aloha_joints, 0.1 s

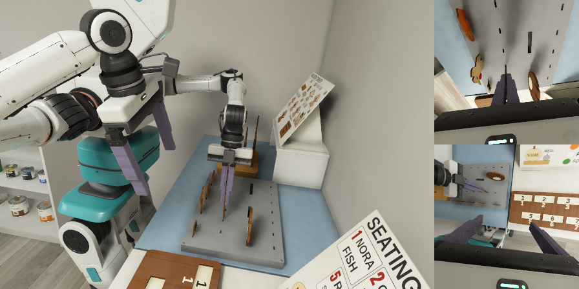R joints 133 83 -92 125 -57 102 -129, 314 -294 280, 17 25 -95, 3 -97 -25, 128. L joints 98 12 -101 94 -81 64 -5, 428 -77 75, 3 -28 -96, 100 7 1, 3. Torso joints 381. Base. Camera 529 -724 531, -19 90 -39, 97 24 7
[1.713, 0.205, -1.764, 1.641, -1.419, 1.112, -0.095, 0.02, 2.327, 1.447, -1.605, 2.182, -1.001, 1.772, -2.257, 1.00, 0.381, 0.000, 0.000, 0.000]

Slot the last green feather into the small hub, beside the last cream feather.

[1.756, 0.185, -1.772, 1.618, -1.379, 1.213, -0.104, 0.00, 2.327, 1.447, -1.605, 2.182, -1.000, 1.772, -2.257, 1.00, 0.381, 0.000, 0.000, 0.000]
